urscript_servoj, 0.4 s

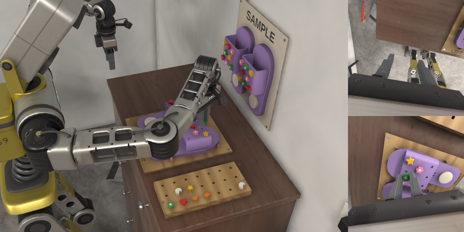R joints 93 22 -81 67 89 -101 109, 544 -124 86, 0 0 -100, -89 -45 0, 18. L joints 137 63 -117 124 -64 93 -127, 333 252 140, 0 0 -100, -6 -100 0, 56. Torso joints 441. Base. Camera 100 -985 920, 28 71 -65, 93 -37 0
servoj([1.6288, 0.3778, -1.4155, 1.1765, 1.5538, -1.7565, 1.9041]) # right
rq_move(214) # right
servoj([2.3987, 1.1072, -2.0449, 2.1602, -1.1250, 1.6177, -2.2228]) # left
rq_move(126) # left
set_torso([0.441])
set_base([0.000, 0.000, 0.0000])

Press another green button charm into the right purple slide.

servoj([1.5871, 0.3890, -1.4244, 1.1987, 1.5293, -1.7202, 1.9101]) # right
rq_move(255) # right
set_base([0.000, 0.000, 0.0001])
